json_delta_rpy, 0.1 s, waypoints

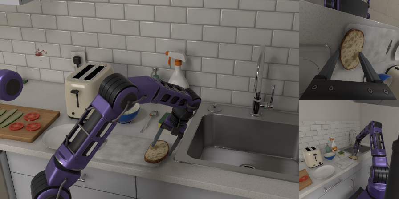R 460 -208 947, -1 42 -91, -3 91 42, 60. Camera -737 -588 1792, 84 30 -45, 32 -95 -3

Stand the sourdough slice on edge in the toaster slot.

{"arm": {"position": {"x": 0.1, "y": 11.8, "z": -7.8}}}
